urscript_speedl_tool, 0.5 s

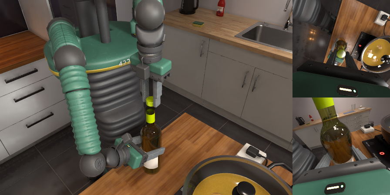R 6 650 567, 66 42 62, 68 0 -73, 72. L 2 438 563, 0 100 0, 79 0 -62, 32. Base. Camera 774, -2 61 80, 100 3 0

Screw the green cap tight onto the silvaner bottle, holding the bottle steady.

speedl(in_tool([0.000, 0.000, 0.000, 0.00, 0.00, 0.00]), a=5) # right
rq_move(112) # right
speedl(in_tool([-0.009, -0.001, 0.009, 0.00, 0.00, -0.03]), a=5) # left
rq_move(254) # left
set_base([0.000, 0.000, 0.000])
